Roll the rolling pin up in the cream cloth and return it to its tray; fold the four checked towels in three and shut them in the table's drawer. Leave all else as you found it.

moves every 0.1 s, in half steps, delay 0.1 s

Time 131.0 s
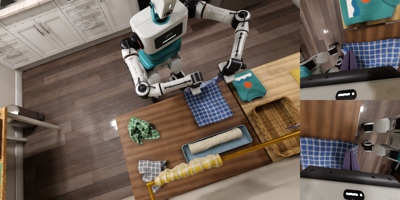C569 R533771355495599516468484593002e462708335 L584771372494599516532517407002e603700433

R511530468508500503500e511508506 L511530468506500500500
R510530472506500502500 L509530474506500502500
R508530475506500502500 L508530475506500502500
R508532477506500502500 L508532477506500502500
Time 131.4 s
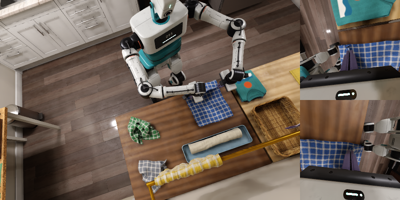C569 R535777348493597521469477592002e466711336 L586777365492597522531523408002e597704424

R507532479506500502500 L508532477506500500500
R506532481506500502500 L506530481506500500500
R506532483506500500500 L505532485506500502500
R505532487506500500500 L505532487506500502500
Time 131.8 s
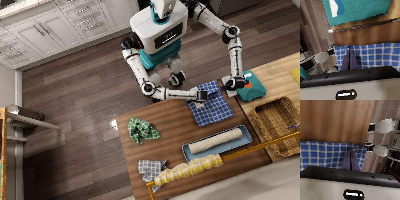C569 R537784343491596526469472591002e469715339 L588784361491596527531528409002e589709416

R503530491506502502500 L504532489506500502500
R502518494 L502520494
R501506498
hold
